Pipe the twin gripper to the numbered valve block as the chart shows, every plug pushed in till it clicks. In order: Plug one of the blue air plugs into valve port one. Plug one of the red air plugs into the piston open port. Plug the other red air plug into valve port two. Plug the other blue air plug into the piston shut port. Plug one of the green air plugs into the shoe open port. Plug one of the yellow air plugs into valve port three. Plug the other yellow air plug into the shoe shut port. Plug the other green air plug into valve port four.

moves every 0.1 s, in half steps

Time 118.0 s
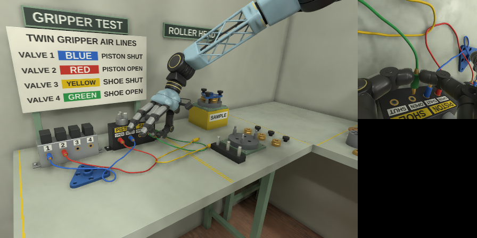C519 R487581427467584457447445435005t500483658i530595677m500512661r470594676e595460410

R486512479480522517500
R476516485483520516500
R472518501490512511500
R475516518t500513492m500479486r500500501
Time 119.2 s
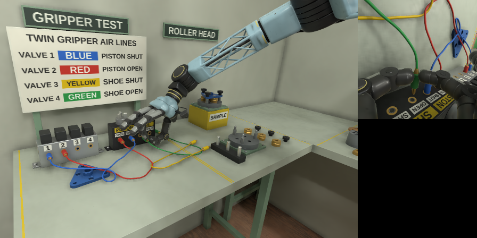C519 R481585427453575452445434450005t500483658i530593676m500512661r470593677e598472410

R492496516
R495498513
R494498511
R493502505
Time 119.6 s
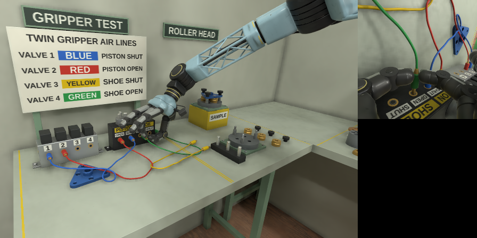C519 R479585430454575452445434449005t500483658i530593676m500512661r470593676e595473410

R492504503
R493506501
R495504502
hold
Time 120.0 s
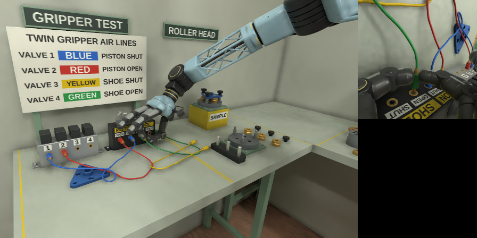C519 R478586430454575452445434449005t500483658i530593676m500512661r470593676e593475409

R495498504
R496498507t500508495i500502500m500486491r500501500
R496498507506508505500t500507496i500501500m500487492e521498507
R498500504514514512500t500509495i500501500m500485491e553486512
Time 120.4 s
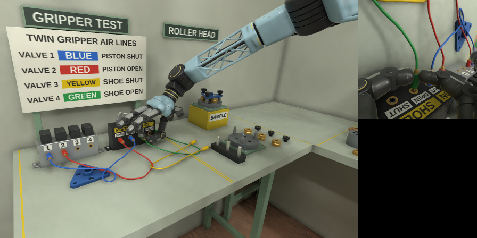C519 R477586431451575456445434449005t500483658i530595676m500512661r470595676e594475409

R500498500517518515500t500510494m500483489
R500498500516518517500t500512493m500481487
R501498498516518517500t500513492m500479486
R500496500515516515500t500514491m500477484
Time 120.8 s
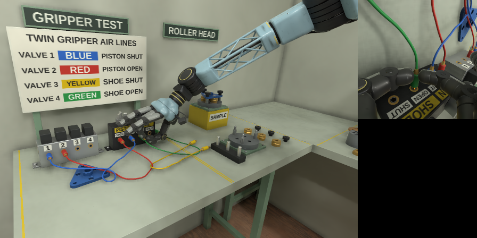C519 R477586431438573472446434449005t500482659i530595676m500511661r470595676e607472412

hold
R495496504498498499500t500515490
R494496508
R492496511498496499500
